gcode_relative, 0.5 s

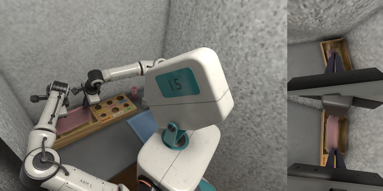R 588 36 1012, 45 8 -89, 84 -37 39, 7. L 633 181 1013, 45 9 -89, 84 -37 39, 4. Base. Camera -36 363 1666, 44 -61 -66, -79 -61 4

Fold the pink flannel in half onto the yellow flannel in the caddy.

T1 G91 G1 X0.0 Y0.0 Z0.0 A0.0 B0.0 C0.0 S5.3
T2 G91 G1 X0.0 Y0.0 Z0.0 A0.0 B0.0 C0.0 S0.0
